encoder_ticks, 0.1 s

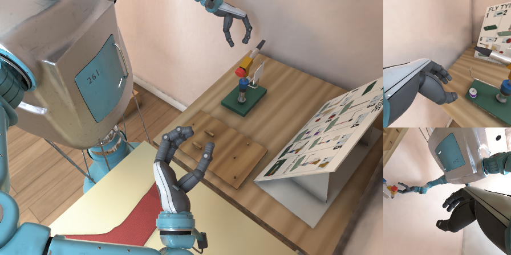R joints 102 54 -119 74 25 96 -33, 501 -203 1087, 36 88 30, -93 36 7, 35, tips 15 22 124, 24 72 126, 6 72 125. L joints 98 84 -100 135 40 -63 110, 475 329 941, 27 -34 -90, -79 -61 -1, 34, tips 15 -22 124, 24 -71 125, 7 -72 125. Torso joints 261. Base. Camera 607 -470 1507, -24 56 -79, 95 31 -7
3206,2657,691,2892,2332,3138,1671,35,15,22,124,24,72,126,6,72,125,3161,3008,915,3582,2501,1330,3303,34,15,-22,124,24,-71,125,7,-72,125,261,0,0,2048

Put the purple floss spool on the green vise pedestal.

done
